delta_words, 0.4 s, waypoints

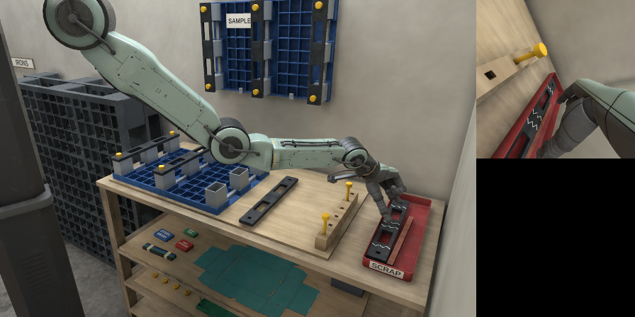R 458 560 886, 45 84 -30, 58 -1 82, 73, tips 19 -6 149, 20 118 150, 7 52 89, -13 48 79. Base. Camera 1447, -1 40 92, 100 3 0

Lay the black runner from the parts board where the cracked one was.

R left 10 up 49 away 3 tipleft 1t500501500i500501500m500500499r500500500 B500500500
